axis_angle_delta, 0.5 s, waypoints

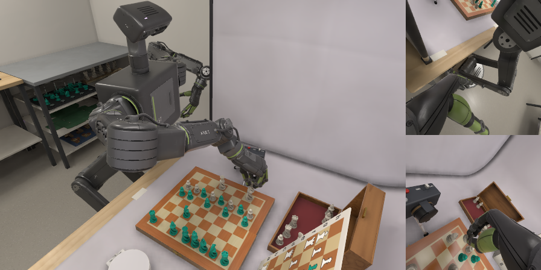R 457 -121 875, 1 1 -100, 97 23 1, 3, tips 15 38 125, 23 54 125, 6 59 126, -10 42 58, -21 41 52. L -15 347 855, -85 -20 -48, -49 63 60, 96, tips 15 12 123, 21 -106 124, 4 -106 125, -13 -107 122, -28 -104 102. Base. Camera 527 -740 1453, -30 78 -55, 94 35 -1

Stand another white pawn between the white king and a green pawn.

right position: -1.8 -0.6 -4.2; rotation: -0.02 0.08 -1.00 5.7; gripper: 0.0; thumb: 0.1 0.6 -0.2; index: -0.1 -0.3 -0.1; middle: 0.0 -0.5 -0.2; ring: 0.0 -0.1 0.0; little: 0.0 0.0 0.0
left position: 0.0 0.0 0.0; rotation: -0.31 0.95 0.01 0.1
base: 0.0 0.0 0.0
